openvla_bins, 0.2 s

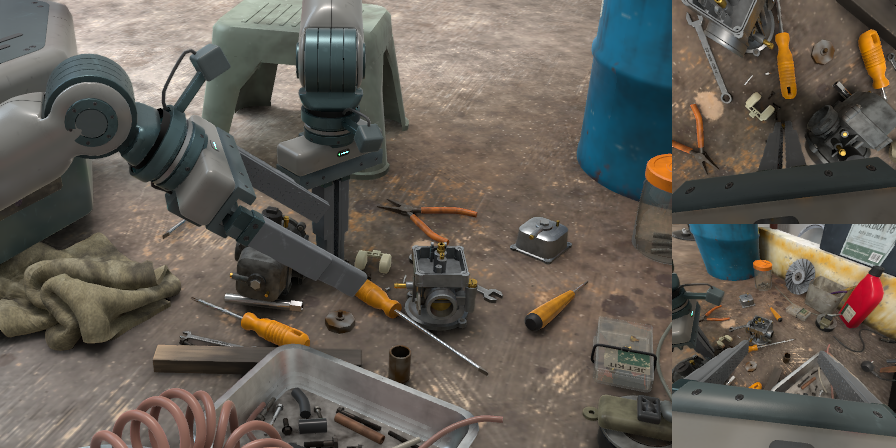R -6 17 825, 76 44 48, 25 48 -84, 128. L -7 38 1099, -1 87 50, -78 31 -55, 6. Camera 590, 1 -87 -50

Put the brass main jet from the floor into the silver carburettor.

128 128 128 128 128 128 255 123 123 131 128 128 128 14
